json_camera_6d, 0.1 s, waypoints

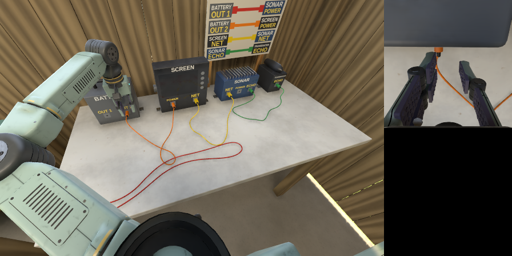R -284 -83 662, -2 62 78, 95 -22 20, 32. Base. Head -17 47. Camera 1321, 0 -69 -73
{"arm": {"position": [-0.284, -0.083, 0.662], "rotation": [-0.296, -0.753, 0.588, 0.955, -0.218, 0.202], "gripper": 0.032}, "base": [0.000, 0.000, 0.000], "head": [-0.301, 0.812]}

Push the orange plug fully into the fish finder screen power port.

{"arm": {"position": [-0.214, -0.105, 0.668], "rotation": [-0.299, -0.748, 0.592, 0.954, -0.219, 0.205], "gripper": 0.032}, "base": [0.000, 0.000, 0.000], "head": [-0.286, 0.810]}
